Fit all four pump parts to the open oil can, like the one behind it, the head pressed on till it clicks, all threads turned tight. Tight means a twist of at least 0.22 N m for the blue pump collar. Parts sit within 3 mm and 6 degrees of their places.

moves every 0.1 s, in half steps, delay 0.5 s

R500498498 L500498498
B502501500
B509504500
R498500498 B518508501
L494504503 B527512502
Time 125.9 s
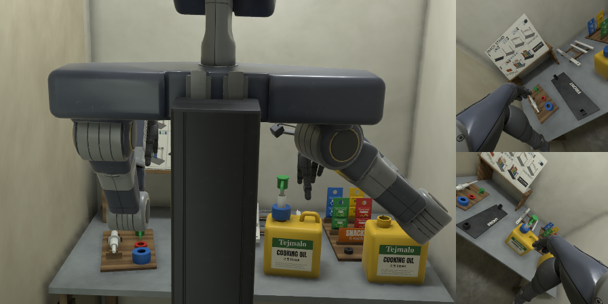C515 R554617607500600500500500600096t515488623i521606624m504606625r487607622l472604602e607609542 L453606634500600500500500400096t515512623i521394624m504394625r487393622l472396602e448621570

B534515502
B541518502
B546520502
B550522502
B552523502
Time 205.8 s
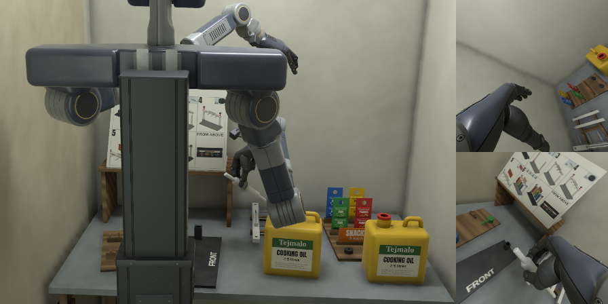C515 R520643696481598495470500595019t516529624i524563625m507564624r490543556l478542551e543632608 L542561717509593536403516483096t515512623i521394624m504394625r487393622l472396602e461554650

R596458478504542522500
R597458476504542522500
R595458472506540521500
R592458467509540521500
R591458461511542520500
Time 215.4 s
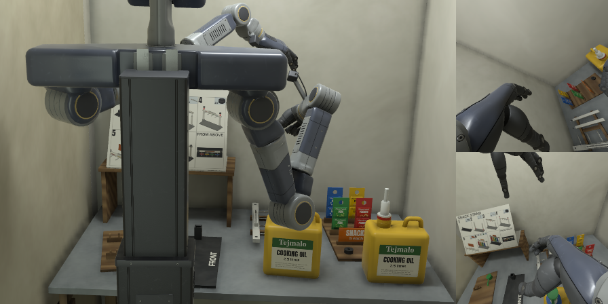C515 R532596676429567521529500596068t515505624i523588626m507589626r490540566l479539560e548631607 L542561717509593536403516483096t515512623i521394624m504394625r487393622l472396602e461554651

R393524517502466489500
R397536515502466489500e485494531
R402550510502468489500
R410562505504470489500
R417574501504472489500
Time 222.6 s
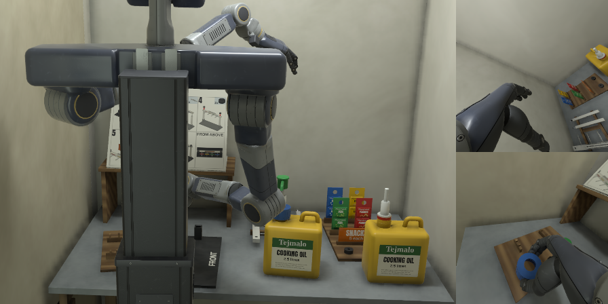C515 R444683677472592472428500570050t515513624i524577625m507578625r490541558l479540552e530635615 L542561717509593536403516483096t515512623i521394624m504394625r487393622l472396602e461554650

R587446524498512498500
R589446524498514500500
R589446524500514500500
R587448522500512500500
R588448520500514500500e537486516
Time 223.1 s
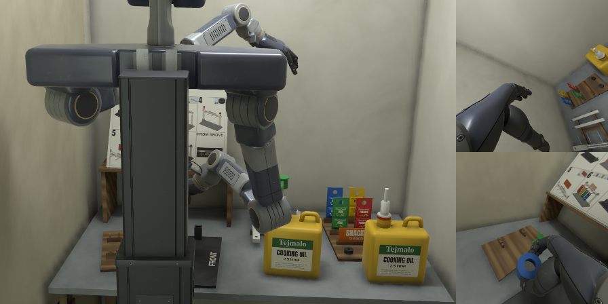C515 R468667684468591475438499578050t515513624i524577625m507578625r490543556l478542551e533636608 L542562717509593536403516483096t515512623i521394624m504394625r487393622l472396602e461554650

R590450518500514498500
R591452513500514498500
R593452511500516500500
R594454507500516500500
R596458503500516500500
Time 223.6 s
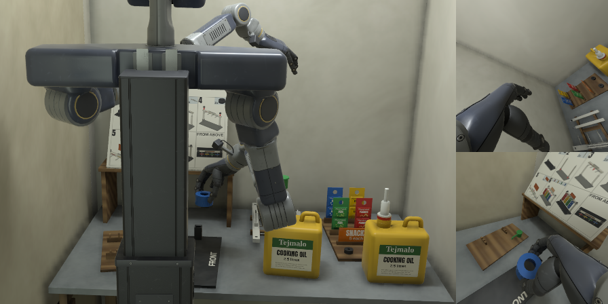C515 R493652692465591479449500586050t515513624i524577625m507577625r490543556l478542551e539634610 L542562717509593536403516483096t515512623i521394624m504394625r487393622l472396602e461554650

R597460496500518500500
R598462492500518500500e538482498
R597464488500518500500
R599468484498520498500
R598472480498520498500
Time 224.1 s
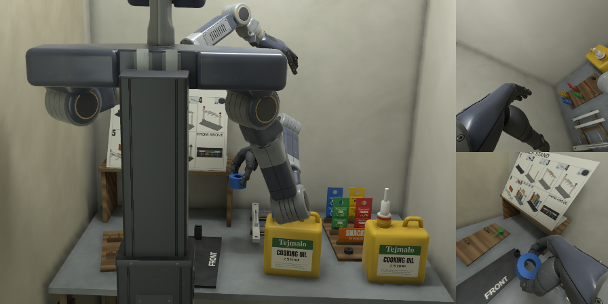C515 R519639695463592485462500593050t515513624i524577625m507577625r490543556l478542551e548630612 L542561717509593536403516483096t515512623i521394624m504394625r487393622l472396602e461554650

R597474476500518500500
R598476470500518500500
R597478464500520500500e529482481
R597482460500520498500e529482477
R595486458500520498500e525484480
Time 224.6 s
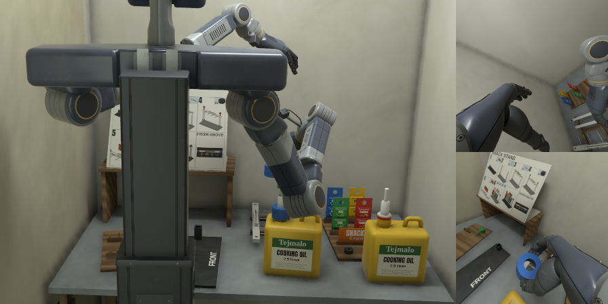C515 R547630693460591492480500598050t515513624i524577625m507577625r490543556l478542551e557626611 L542562717509593536403516483096t515512623i521394624m504394625r487393622l472396602e461554651

R594486456500520500500e523484482
R594488454500520500500e525484482
R594490452500522500500e525482482
R594492452500522500500e525478482
R592494455500520498500e528474483
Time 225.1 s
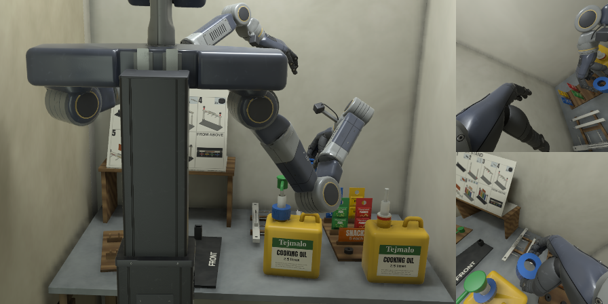C515 R575625684460591499499500600050t515513624i524577625m507577625r490543556l478542551e564621605 L542561717509593536403516483096t515512623i521394624m504394625r487393622l472396602e461554651

R592496455500520498500
R584500458500518498500
R571506464500516500500
R550510474500512500500
R529514481500508498500
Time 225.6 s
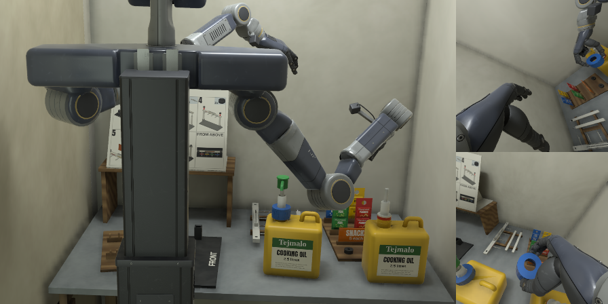C515 R602622673459591508519500598050t515513624i524577625m507577625r490543556l478542551e571616600 L542561717509593536403516483096t515512623i521394624m504394625r487393622l472396602e461554651

R515512490
hold
hold
hold
R497498496
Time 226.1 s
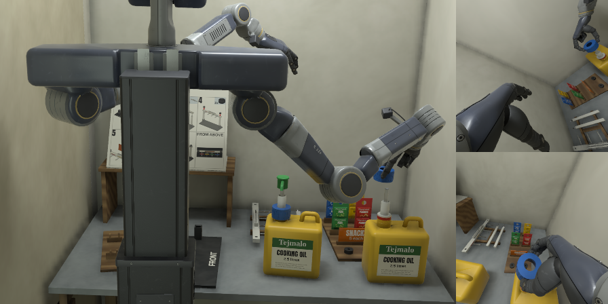C515 R622624664461591513533500594050t515513624i524577625m507577625r490543556l478542551e575612598 L542562717509593536403516483096t515512623i521394624m504394625r487393622l472396602e461554651

hold
hold
hold
hold
hold
hold
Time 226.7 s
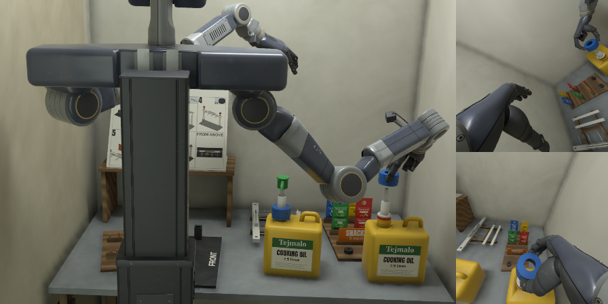C515 R623626663462591513534500594050t515513624i524577625m507577625r490543556l478542551e575612597 L542561717509593536403516483096t515512623i521394624m504394625r487393622l472396602e461554651

hold
R498496498
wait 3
R496512499499500496500
R494530499499500494500
R493546497497500496500
R495554497
R498556498
R498554498
R496542499
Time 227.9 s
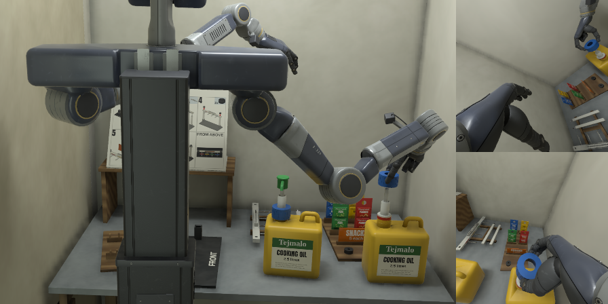C515 R623629663464592513534500594050t515513624i524577625m507577625r490543556l478542551e573613597 L542561717509593536403516483096t515512623i521394624m504394625r487393622l472396602e461554651

R498528498
R497514496
R497502496
hold
hold
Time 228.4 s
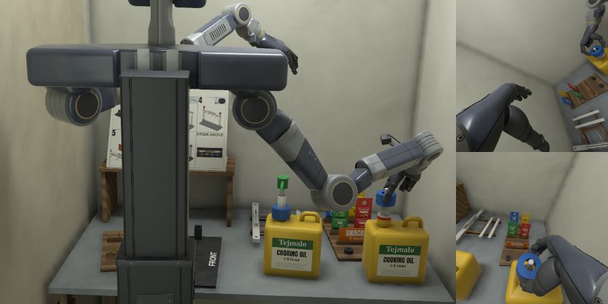C515 R623644663464592512534501594050t515513624i524577625m507577625r490543556l478542551e569618597 L542562717509593536403516483096t515512623i521394624m504394625r487393622l472396602e461554651

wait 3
R497508496500500498500e501500494
R497518496
R499520496
R500518498
R498518498
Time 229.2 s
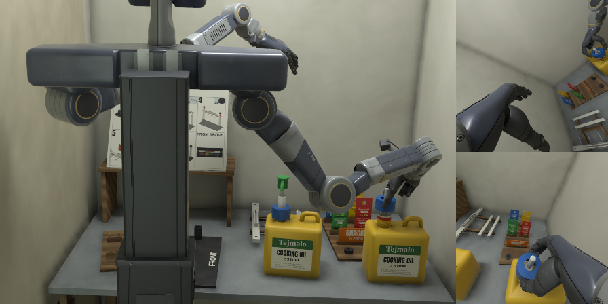C515 R623646663464593512534501594050t515513624i524577625m507577625r490543556l478542551e569618597 L542562717509593536403516483096t515512623i521394624m504394625r487393622l472396602e461554651

R498518498
R498516498
R497514496
R497508496
R498500498
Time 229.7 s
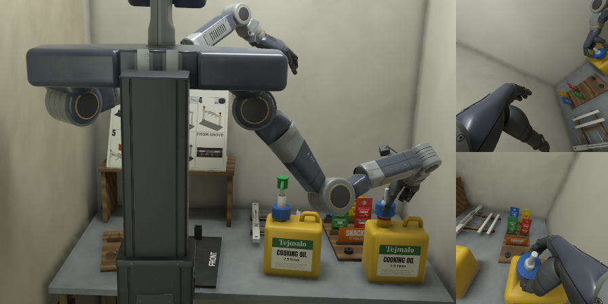C515 R623651663465593512534501594050t515513624i524577625m507577625r490543556l478542551e568619597 L542561717509593536403516483096t515512623i521394624m504394625r487393622l472396602e461554651

hold
hold
hold
hold
hold
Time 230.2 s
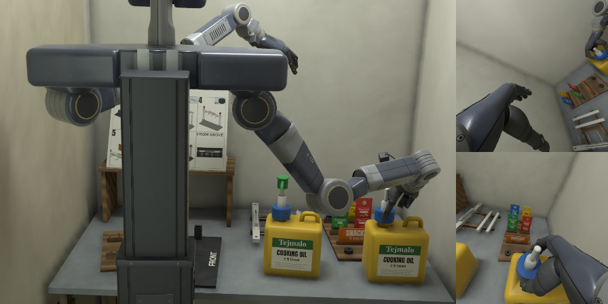C515 R623655663465593512534500594050t515513624i524577625m507577625r490543556l478542551e567620597 L542562717509593536403516483096t515512623i521394624m504394625r487393622l472396602e461554651

R500498498503500504500t501514499i498494500m500493499
R500498500503504508500t501515498i498493499m500492498
R500498498503522506500t501516498i499492499m500492498
R499500496500544502500i499493499
R497500494500566500500
R495500493500580498500i499494499
R495500493500586498500
R495500495500588500500
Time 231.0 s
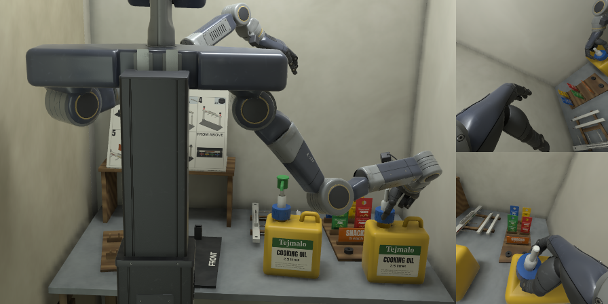C515 R623655663462591516540500592049t515512624i523576625m507576624r490543556l478542551e566621597 L542561717509593536403516483096t515512623i521394624m504394625r487393622l472396602e461554651

R493500495500588500500
R493500495500586500500
R491500497500586500500e469508511
R491500497500588500500e492500515
R492500499500588500500e514494526
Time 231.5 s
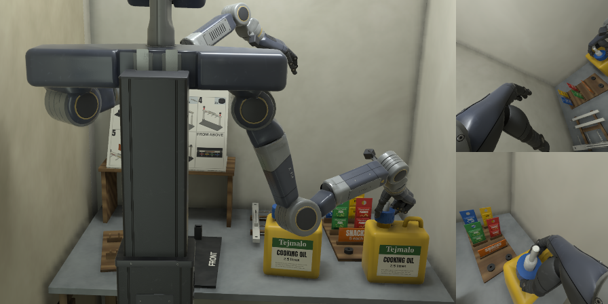C515 R623655662483591537591500541049t515512624i523576625m507576624r490543556l478542551e544633596 L542561717509593536403516483096t515512623i521394624m504394625r487393622l472396602e461554651

R492500499500588500500
R494500501498588498500
R494498501498586498500
R494498501500572500500
R496498501500556500500
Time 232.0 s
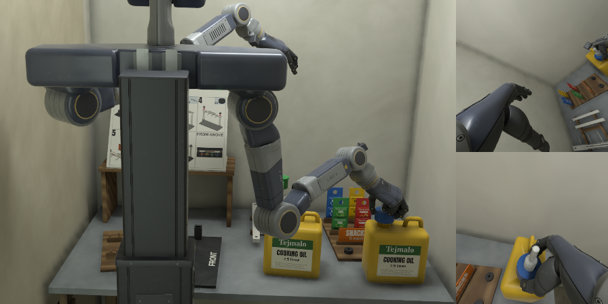C515 R623655662515591538592501461049t515512624i523576625m507576624r490543556l478542551e537635600 L542561717509593536403516483096t515512623i521394624m504394625r487393622l472396602e461554651

R498498498500532500500
R498498498
hold
hold
hold
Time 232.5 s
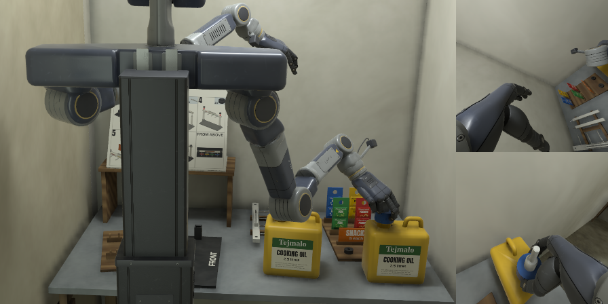C515 R622655662537591518545500411049t514512624i523576625m507576624r490543556l478542551e547629615 L542562717509593536403516483096t515512623i521394624m504394625r487393622l472396602e461554651

hold
R500498498
R501500496500502500500
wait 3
R500500498500500500500t502512499i500496500m500494499
R500500500500498500500t501504500i500499500m500498500
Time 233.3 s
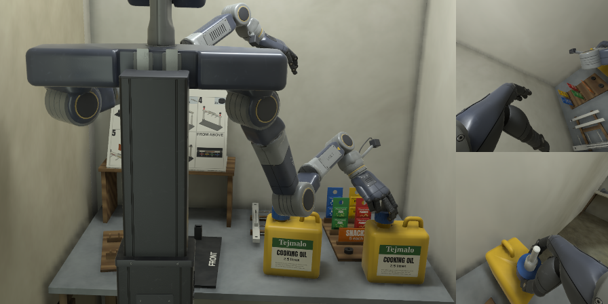C515 R622655662537591517540500409049t514512624i523576625m507576624r490543556l478542551e548629616 L542561717509593536403516483096t515512623i521394624m504394625r487393622l472396602e461554651

Rt500499500i500501500m500501500
R498500500500494500500t500498500i500502500m500502500
R498500500500474500500t500497500i500503500m500503500
R500500498500450500500t500496500i500504500m500504500
R501498494500426500500t500498500m500503500e463528435
R501498492500410500500i500504500m500503500r500499501l500499501
R503498493502406500500r500499502
